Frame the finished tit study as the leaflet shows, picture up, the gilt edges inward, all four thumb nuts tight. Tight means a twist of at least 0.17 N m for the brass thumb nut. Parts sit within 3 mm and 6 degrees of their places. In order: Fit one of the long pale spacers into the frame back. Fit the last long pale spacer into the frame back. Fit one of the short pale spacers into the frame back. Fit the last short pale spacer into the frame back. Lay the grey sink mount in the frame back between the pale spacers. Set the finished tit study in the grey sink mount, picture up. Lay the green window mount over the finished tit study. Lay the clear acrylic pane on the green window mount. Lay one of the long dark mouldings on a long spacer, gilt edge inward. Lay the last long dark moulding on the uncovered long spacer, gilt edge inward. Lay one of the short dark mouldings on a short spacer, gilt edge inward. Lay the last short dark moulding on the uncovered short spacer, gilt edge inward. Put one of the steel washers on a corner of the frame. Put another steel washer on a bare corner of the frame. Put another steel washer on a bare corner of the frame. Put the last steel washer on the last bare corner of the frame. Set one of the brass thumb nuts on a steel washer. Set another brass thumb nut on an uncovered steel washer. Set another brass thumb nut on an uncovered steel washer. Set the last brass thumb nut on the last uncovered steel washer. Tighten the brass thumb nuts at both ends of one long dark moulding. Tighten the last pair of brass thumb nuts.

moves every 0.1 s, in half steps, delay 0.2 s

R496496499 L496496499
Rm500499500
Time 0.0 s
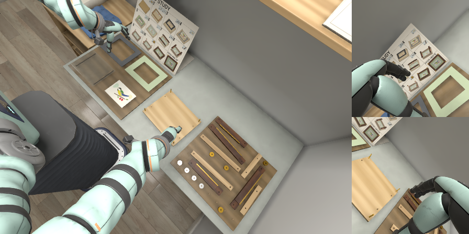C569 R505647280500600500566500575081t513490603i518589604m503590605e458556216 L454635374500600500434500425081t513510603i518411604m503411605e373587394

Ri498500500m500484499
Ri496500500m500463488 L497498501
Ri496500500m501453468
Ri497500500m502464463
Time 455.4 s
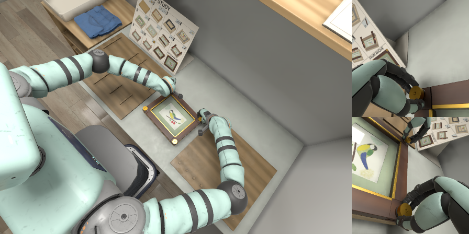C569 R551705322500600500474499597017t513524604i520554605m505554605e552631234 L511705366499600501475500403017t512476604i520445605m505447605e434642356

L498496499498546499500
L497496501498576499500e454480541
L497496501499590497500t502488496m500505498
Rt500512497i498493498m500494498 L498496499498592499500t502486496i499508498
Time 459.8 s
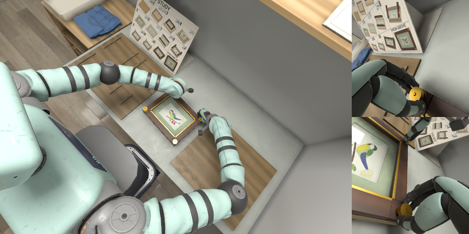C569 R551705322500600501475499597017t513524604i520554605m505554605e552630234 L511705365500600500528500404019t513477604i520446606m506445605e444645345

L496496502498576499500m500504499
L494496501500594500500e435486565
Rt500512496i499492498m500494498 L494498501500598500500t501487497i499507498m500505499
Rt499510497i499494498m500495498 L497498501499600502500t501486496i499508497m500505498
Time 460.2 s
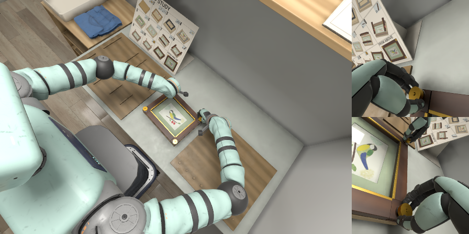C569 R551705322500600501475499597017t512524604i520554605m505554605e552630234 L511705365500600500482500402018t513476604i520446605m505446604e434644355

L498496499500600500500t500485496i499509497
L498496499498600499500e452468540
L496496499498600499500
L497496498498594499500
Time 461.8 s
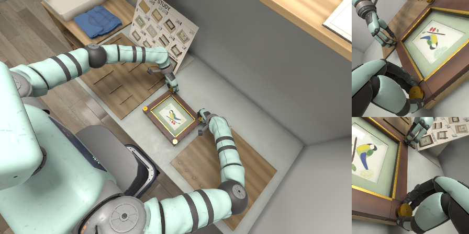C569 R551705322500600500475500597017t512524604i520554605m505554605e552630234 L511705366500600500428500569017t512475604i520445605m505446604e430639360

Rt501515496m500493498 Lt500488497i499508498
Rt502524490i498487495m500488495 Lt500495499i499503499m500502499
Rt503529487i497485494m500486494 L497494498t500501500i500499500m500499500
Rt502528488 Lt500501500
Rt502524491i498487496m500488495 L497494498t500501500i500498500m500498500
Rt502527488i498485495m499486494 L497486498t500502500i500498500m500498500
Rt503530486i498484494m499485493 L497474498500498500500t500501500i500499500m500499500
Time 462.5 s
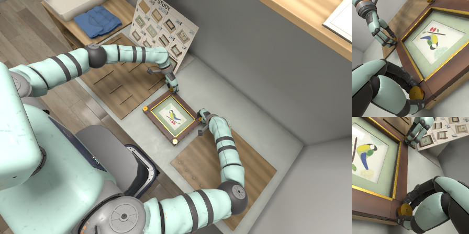C569 R551705322500600501475499597016t512525604i520553605m505554605e552630234 L511705366500600500427500569021t512477604i520444605m505444605e430639360

Rt503531485m499484493 L488476492500478500500t500506500i500494500m500494500
Rt503532485i496484494 L480484482500450500500t500511500i500489500m500488500
Ri495484493 L474492478500432500500t500516500i500484500m500483501
Ri495483493 L470496476500426500500t500515500i500486500m500485501
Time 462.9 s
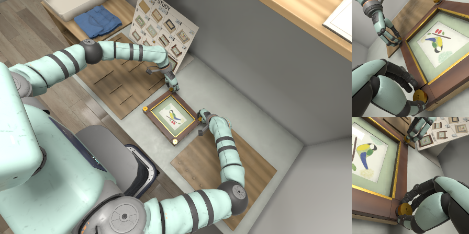C569 R551705322500600501475499597014t512526604i521553605m503552605e552630234 L509701363499600501412499548037t512485605i520435606m505435605e422636366

Rt503525490i497486495m502490496 L471498471498428499500m500491500
Rt503523491i498487495m502491496 L472498470497430498500e473494511
L474496474497430501500t501502500e471534500
Rt502525490i497486495m501489495 L474496474500422500500e479548491
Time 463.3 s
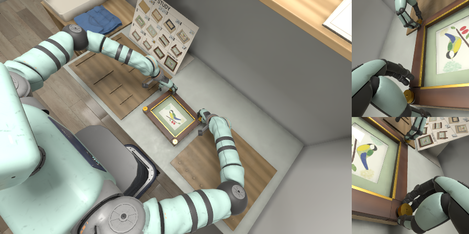C569 R551705322500600501475499597015t512525604i521553605m504553605e552631234 L503701357499600500400499496061t512497605i520424606m505424605e413629372

Rt503529487i496484494m500487494 L473498475501418498500
Rt503532485i496483493m500486493 L475498476501418498500
Ri496482493 L477504480502430501500
Rt503529487i497484494m501487494 L486514488502460501500
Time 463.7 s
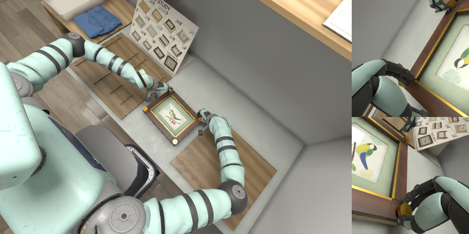C569 R551705322500600501475499597015t512525604i521553605m504553605e552630234 L497701352500600499419500441061t513498605i520424606m505424605e411639369

Rt504531485i497482493m501486493 L493520496
L496520499
L497516498
Rt504532485i494484493 L497512498
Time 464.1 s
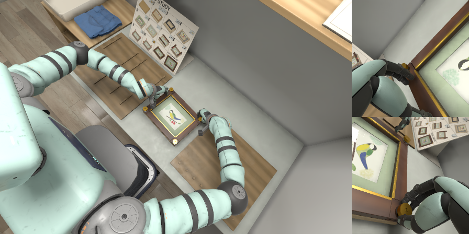C569 R552705322500600501475499597014t511525604i523551605m506553605e552630234 L496705351500600500427500432061t513498605i520424606m505424605e412645366

L497510501
L496510499
Rt507531485m498484493
Lm501499501
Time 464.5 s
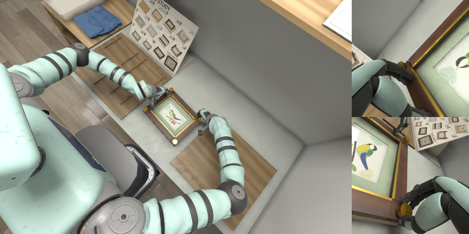C569 R551705322500600501475499597015t509526604i521552605m506554605e552631234 L497706351500600500427500432061t513498605i520424605m505424605e412645366

Rt508528488i497485494m499486494
Rt507523491i497488495m501489495
Lt499501500
R499496502498506499500t507523491i497487495
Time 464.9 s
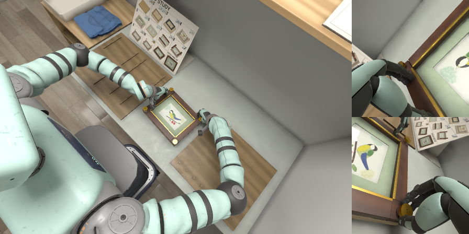C569 R551705322500600501475499597015t510526604i521552605m504553605e552631234 L496706351500600500427500432062t513498605i520424605m505424605e412645366

R500496500498530499500 Li499499500
R500496500498550499500
R498496499500556500500 Lm501499502
R498496499500558500500
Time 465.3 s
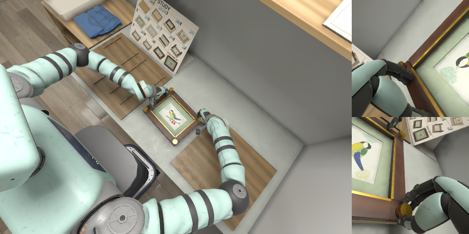C569 R551705322500600499500501600015t511525604i522552605m505553605e553626235 L496706351500600500427500432062t513498605i520423606m505424605e412645366

R498496499500558500500t507525489i496485494m499487494
R500496500500558500500t507528487i495483493m499486493 Lm501498502
R500496500500560500500t508531485i495482492m500484492 Lt499500500i501500500
R500494500501560498500m500485493
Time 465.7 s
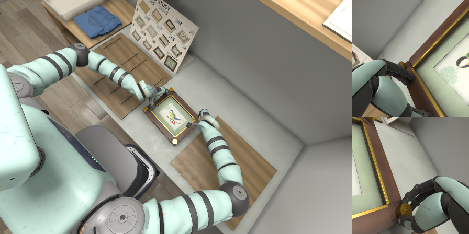C569 R551705322500600500536501593014t511526604i521552605m504553605e552631233 L497706351500600501427501432062t513498605i519423606m505424605e412646365

R500496500501560498500t506524490i497485494m500489495 Lm500498501
R500496500500558500500t506525489
R500494500500558500500 Lm500497501
R500496500498552499500t507529487i496483493m500487494
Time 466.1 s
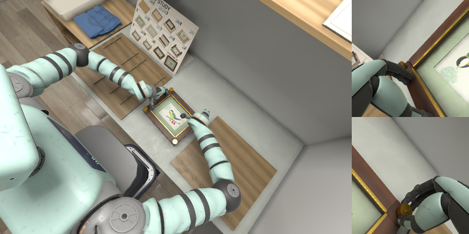C569 R551705322500600500577500564015t511525604i521553605m505553605e549637236 L496706351501600501427501432062t513498605i520423606m505424605e412646365

R500496500498530499500t508532484i496482492m500486493
Ri496481492m500485493
hold
Lt498500500
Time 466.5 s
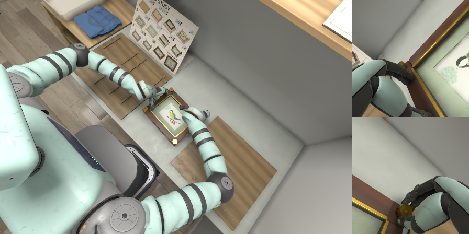C569 R551705322500600500587500549015t511525604i520553605m505553605e547640240 L496706351501600501427501432062t513498605i520423606m505424605e412646365

R501496498500504500500
R498496499500518500500e497498512
R498496499500530500500
R500496500500534500500 Lm501497501
R500496500500530500500
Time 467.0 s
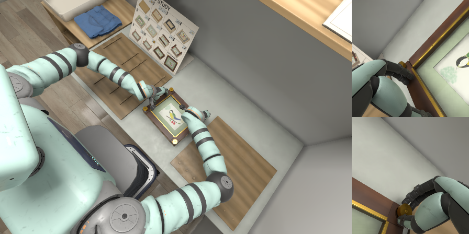C569 R551705322500600500592500538015t511525604i520553605m505553605e546640243 L496706351500600501427501432062t513498605i520423606m505424605e412646365

R498496499500518500500
hold
Lt499501500
hold
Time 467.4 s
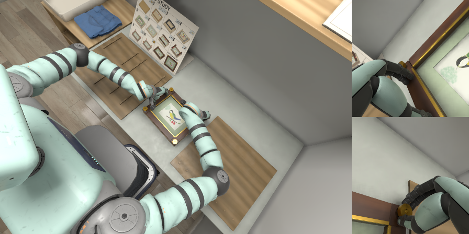C569 R551705322500600500597500525015t511525604i520553605m505553605e545642245 L496706351500600501427501432062t513498605i520423606m506424605e412646365

R501496498500504500500 Lt499501499m500496500
R501496498500518500500
R499496497500530500500
R499496497498534499500
R498496499498530499500t510532484 Li500501500
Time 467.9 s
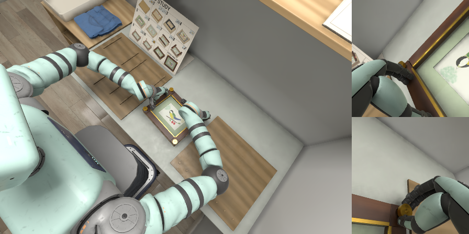C569 R551705322500600500599500516015t511525604i520553605m506553605e543643247 L496706351500600501427501432062t513498604i520423606m505423605e412646365

R497494501500518500500
Lt499501501m500496502
R499496502 Li500501500
hold
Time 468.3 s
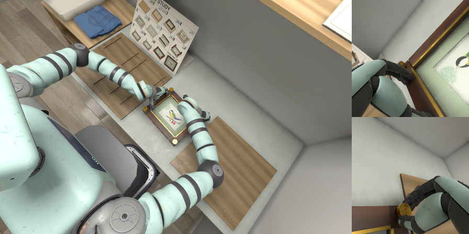C569 R551705322500600500600500499015t510525604i518553605m506552605e541644250 L496706351500600501427501432062t513498604i520423605m505423605e412646365

R499496502500504500500 Lt499501500m501496501
R499496502500516500500 L497510501
R499496502500526500500
R499496502500530500500e488498526
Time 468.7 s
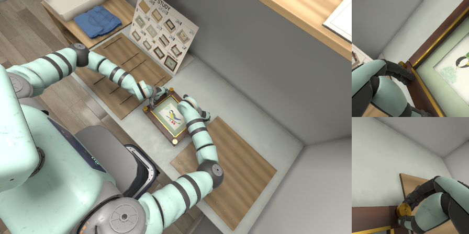C569 R551705322500600500600500494015t510525604i518553605m506552605e541645251 L496706351500600501427501432061t512498605i520424605m505423605e412646365

R499496502500526500500t513533484
R499496502499516502500
hold
hold
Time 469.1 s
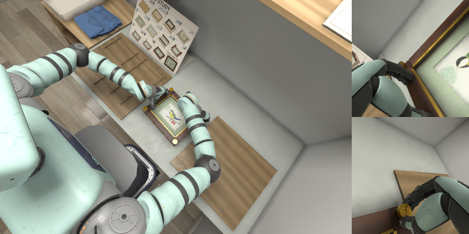C569 R551705322500600500597500477014t508525604i518553605m506552605e539645255 L497706351500600501427501432062t512498605i520424605m505424605e412646366

R499496502500500500500t511523492i499487496m498490496 Lt500501500
R499496502500496500500t503506499i500497499m499498499
R497496501502490501500t500499500i500501500m500501500 Lm501495501
R497496501502482501500t500499500i499502500m501502500
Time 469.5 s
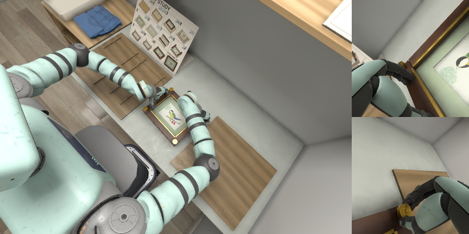C569 R551705322500600499598500479015t508525604i519553605m505552605e539644255 L496706351500600501427501432062t513498605i520424605m505424605e412646366

R499496502500460500500t501498500i499502500m501501500
R500498500500436500500t501498500i499502500m501501500
R498498499500426500500t502494500i500505500m500505500
R498498499500426500500t503495500i501504500m499505500e530476450 Lt499501499
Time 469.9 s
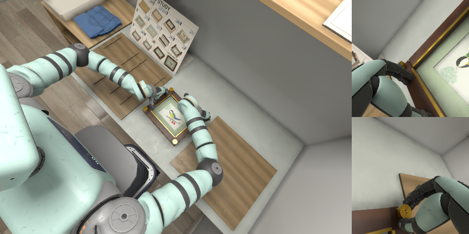C569 R551705322500600500600500508021t508522604i518556606m506556605e543643249 L496706351500600501427501432062t513498605i520424605m505424605e412646366

R500498500500426500500t504498500m499504499
R500498500502428501500t503505501i502496500m499496500
R501498498501448503500t502511500i501494499m500490500
R501498498502472501500t501506500i501494499m500490500
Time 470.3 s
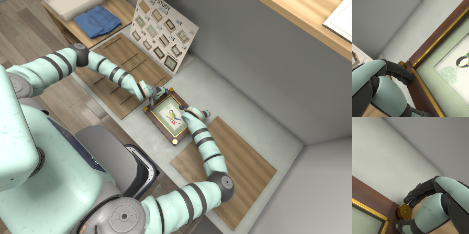C569 R551705322501600500577500564025t512521605i520558606m506558605e548639238 L496706351501600501427501432062t513498604i520424605m505423605e412646365

R500498500500488500500t501501500i500494500m500495500
Rt501507498i500498499m499497498 Lt500501501
Rt502521493i498492498m499491496
Rt503533486i498487495m499486493
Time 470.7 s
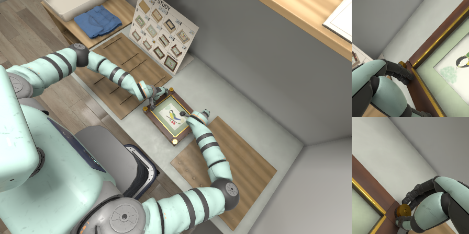C569 R551705322500600500571500570018t513523605i520554605m505554606e549637236 L496706351501600501427501432062t513498604i520424605m505423605e412646365

Rt504534483i498484494m499484492
Rt503527489i498487496m500487494
R499498502500510500500t503523491i498489496m500489495
R499498502502524501500t503526488i497487495m500488494
R499498502502534501500t503526490i498488496m499488495
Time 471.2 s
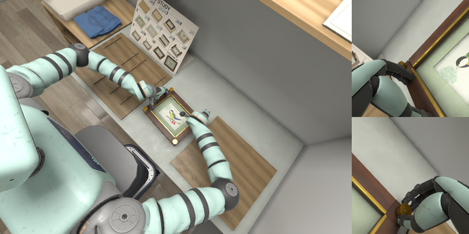C569 R551705322500600500572500569015t512525604i520554605m505553605e549638236 L496706351500600501427501432062t513498605i520424605m505423605e412646366

R499498502500538500500t504524490i498489496m500489495e491508525
R500498500498538499500t506527489i498488496m500487494
R500498500498538499500t508530486i498487495m500485493 Lm501495501
R500498500500538500500t510533484i497486494m499483491 Lt500502499
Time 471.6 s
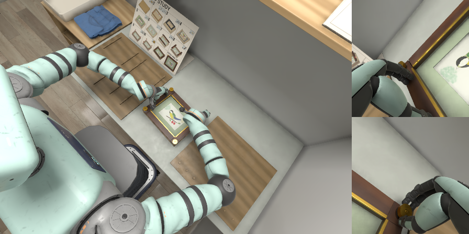C569 R551705322500600501587500549015t508526604i520553605m505554605e547640241 L496706351500600501427501432062t513498605i520424605m506423605e412646366

R501498498500538500500
R501498498500536500500t513532484i497487495m498482491
R501498498500538500500
R499496497500538500500t515532484 Lm500494502
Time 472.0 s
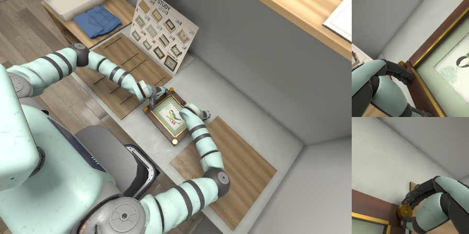C569 R551705322500600501598500520014t505526603i520552604m505554605e544643246 L496706351501600501427501432062t513499604i520424605m506423605e412646366

R498496499500538500500 Lt499500500
R499498502498530499500t515531485i497484494m502487494
hold
R502496501500504500500t516531484i496483493 Lt500499501m500495501
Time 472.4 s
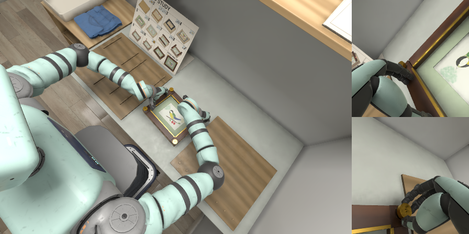C569 R551705322500600501600500496011t505528603i521553605m503550604e541645251 L496706351501600501427501432063t513499604i520424605m505423606e412646366

hold
Rt517530485m499486493
Rt509516495i498491497m500493497
Rt498499500i501499500m500502501 Lm501497500
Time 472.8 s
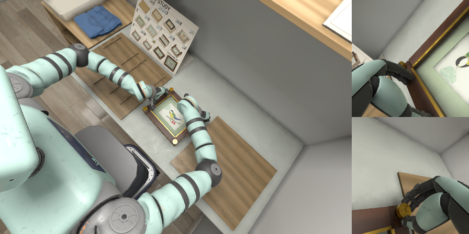C569 R551705321500600500600500492010t508529603i520554605m505549604e540645251 L496706351501600501427501432062t512498605i520424605m505423606e412646366

R498494506t498499500i501500500m501504501 Lt500494500i500503500m501503500
Rt499498500i501501500m500504501 Lt501488500i499506500m501506499
R498490503t500499499i501501499m500504500 Lt501483499i499508500m500508499
R497478501t501498500i501502500m500503500e506484502 Lt501486500i500504500m500507500
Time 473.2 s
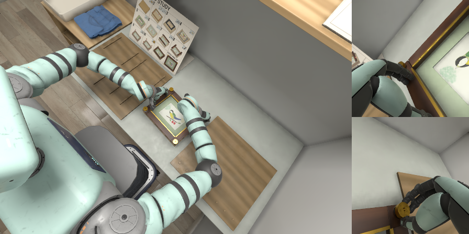C569 R551705322500600500600500492016t505526603i521556605m505552605e540645251 L497706351500600501427500432061t513498605i520426605m505424605e412646366

R487474491500486500500t502494500i501505500m500506500 Lt500491500i500502500m500502500
R472482477499460502500t504489501i500511500m500511500 Lt500497500i500501500m500498500
R461492465499440502500t505485501i499515500m500515500 L497502498t500499500i500499500m500496500
R454496460500430500500t505483501i498517500m500517500 L498486499t500501500m500496501
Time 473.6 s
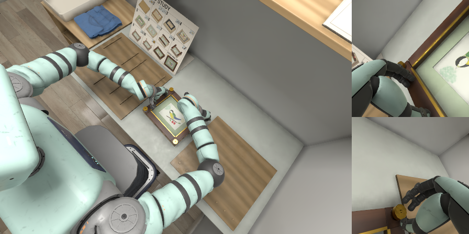C569 R549701321500600500600500500024t506522603i522559605m505557605e544642247 L496706351500600500426500432051t513492605i520427605m505430604e412645366

R453500459500424500500t503487500 L500472500500498500500t500489499i500509500m500506500e504484508
R451502458499422502500t502492500i499505500 L502464504501494498500t501477496i499516499m500514498
R458508465499440502500 L511470512500478500500t503466491i499521497m500520496
R477514480500470500500e505494477 L527482528500456500500t500503501i501500500m500500501
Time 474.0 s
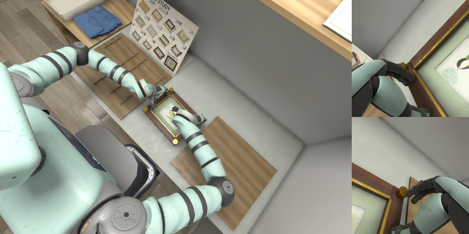C569 R539701311500600500582500557060t512504604i520577605m505575605e549640231 L497702352500600500428500431036t513483604i520434605m505433604e413643367

R493520493 L540494538502444501500t499509503i501498501m500499502
R498520499 L543500540502440501500t499507503i500499501m500499502
R500516500 L541498539500440500500t501487496i499509498m500509498
R498514499 L540496538501440498500t499502500i500502500m500502500e573496455
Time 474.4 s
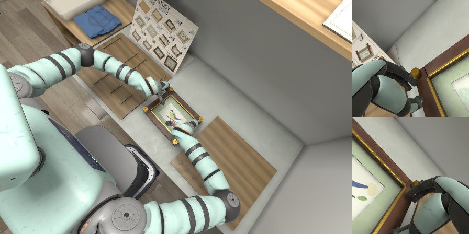C569 R536705309500600500574500567062t512502604i520577605m505576605e550640228 L505700359499600499459499409027t513478604i520439605m505438605e424645361

R497510498 L529496529503452499500m500500501
Rm501502501 L513496513t499510502
R497510498
Rm501502501
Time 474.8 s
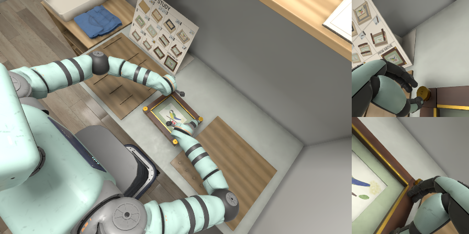C569 R536706309500600500574500567062t512502604i520577605m505576605e549640228 L511699365499600499490499400025t512479604i520442605m505441605e435644354

hold
L499498502500498500500
Rt501500501 L499500502
L499512502
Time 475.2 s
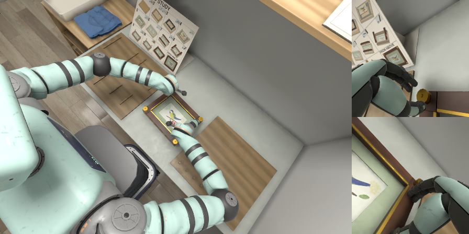C569 R536706309500600500574500567062t512502604i520577605m505576605e549640228 L511700365500600500490500400026t513480604i520441605m505441606e436644354

Rm501503501 L499522502
L499520502501498498500
R497512498500500500500 L499514502
Rm502503501 L500508500500500500500
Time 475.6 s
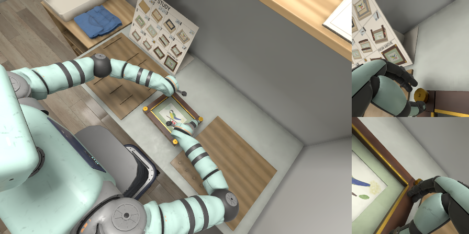C569 R536706309500600500574500567062t512502605i520577605m505576605e549640228 L511703366500600500492500400026t513480604i520441605m505441606e436645353

L498502499
Rt501499500i500499500m501502501
Rt501504500i500496500m500498500 Lt500497500i500502500m500503499
Rt501509500i499494500m500495500 Lt500492500i500508500m500506499
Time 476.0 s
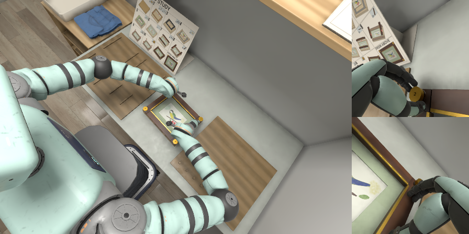C569 R536706309500600500574500567061t512502605i520576605m506576605e549640228 L511705366500600500492500400026t513480604i520441605m505441605e436646352

Rt501512500i499494500m500494500 Lt500495500m500505500
Rt501510500i500497500m500496500 Lt500499500i500505500m500504500
Rt501507500i500499500m500498500 Lt500501500i500499500m500504501
Rt501505500i500501500m500500501 Lt500499500i499503500m500501500
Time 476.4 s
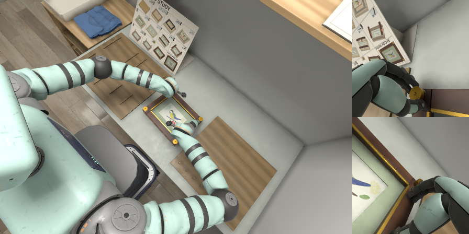C569 R536706309500600500574500567057t511503605i519573605m505573605e549640228 L511705366500600500492500400020t513478605i520445606m505447606e436646352

Rt501503500m500501500 Lt501485496i498509497m500505497
Ri500502500 Lt502475491i498514495m499509495
Rt501502500m500502500 Lt503475491i498514495m499510495
Rm500502501 L500498500t503476491i498514495
Rt501501501
Ri501503501m500502501
Rt501500500i501503500 Li498515495
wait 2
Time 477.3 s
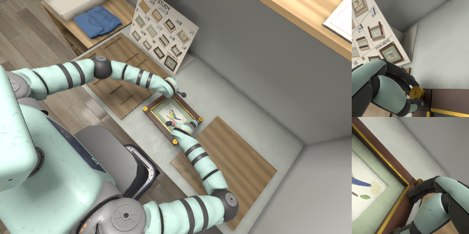C569 R536706309500600500574500567058t511503605i520575606m505573605e549640228 L511705366500600500492500400015t512475604i520446606m504448604e436646352

hold
L502500501
hold
Lt504474489m500509496
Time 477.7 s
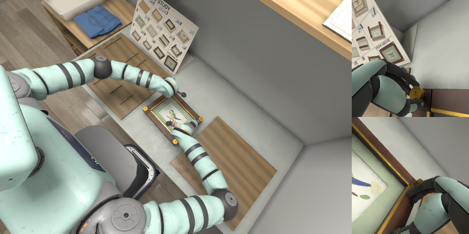C569 R536706309500600500574500567060t511503604i520576605m505573605e549641228 L511705366500600500492500400015t512476604i521447606m504449604e436646352

Lt504471488i497516494m500511496
Lt505468485i496518492m500512494
L500500500500514500500t505467484i496519492m500513494
L502500501500536500500
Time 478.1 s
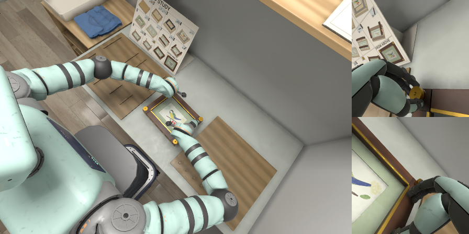C569 R536706309500600500574500567060t511503604i520576605m505574604e549641228 L511705366500600500491500400015t511475604i520447605m505449604e436646352

Rm500503501 L502498501500552500500
L500498500498558499500
L500500500498560499500e462482535
L501500498500560500500
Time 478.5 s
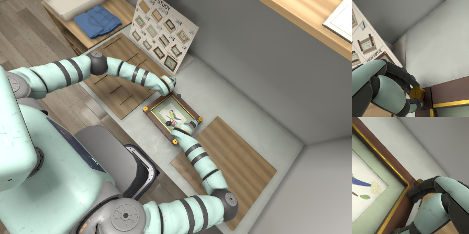C569 R536706309500600500574500567060t511503604i520576605m505574604e549641228 L511705366500600500459500409014t511475604i521447605m505449604e429645358

L501498498500558500500
L501498498498558499500
L501498498498558499500t506474489i497516494m499510496
L500498500500558500500t505477491i497514495m499508497
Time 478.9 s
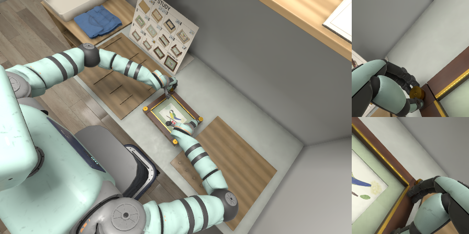C569 R536706309500600500574500567060t511502604i520576605m505573604e549641228 L511705366500600500424500435014t511475604i521447605m505449605e423641364

L501498498500558500500e490474515
L499500497500558500500
L499500497500544500500t502473489i497517494m500509496
L501498498500520500500t501472488i497519493m501510495
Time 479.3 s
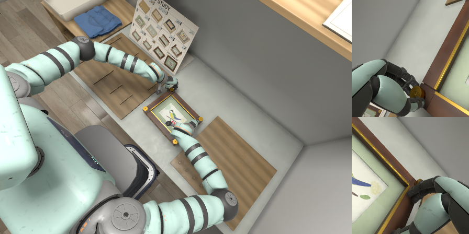C569 R536706309500600500574500567060t511502604i520576605m505573604e549641228 L511705366500600500403500477014t516475604i521446606m504450605e420635367

Lt500470486i496520492
Lt500468484i496521491m500512494
hold
L501498496499508502500
